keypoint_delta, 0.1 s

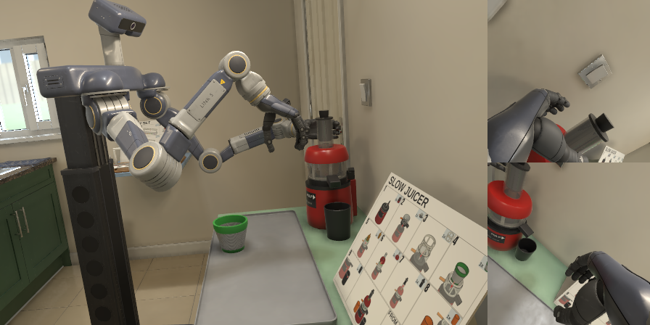R 89 168 985, -1 100 0, 99 1 14, 54, tips 15 12 124, 21 81 125, 4 82 125, -12 83 122, -28 85 109. L 254 174 1327, 8 0 -100, -100 1 -8, 88, tips 15 5 124, 21 -98 126, 4 -98 125, -12 -99 122, -28 -99 105. Base. Camera 502, -2 20 98, 100 10 0

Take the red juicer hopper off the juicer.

R499500500496499500505499501t500500500i500500500m500501500r500500500l500500500 L499500500496499499505499500t500500500i500500500m500500500r500500500l500500500 B500500500
